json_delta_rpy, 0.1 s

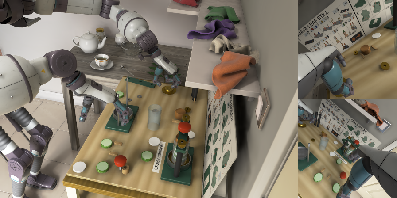R 640 -236 229, 0 0 -100, 96 28 0, 119, tips 21 -14 152, 30 130 154, 6 130 154. L 782 250 91, 2 0 -100, -100 3 -2, 30, tips 24 -23 138, 24 -92 138, 8 -54 93. Base. Camera 936 -907 841, -16 80 -58, 97 24 6

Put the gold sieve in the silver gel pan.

{"left": {"position": {"x": 1.6, "y": 19.0, "z": -7.8}, "rotation": {"roll": 0.1, "pitch": 0.1, "yaw": -0.5}, "thumb": {"thumb_x": 0.2, "thumb_y": -1.8, "thumb_z": 0.0}}}
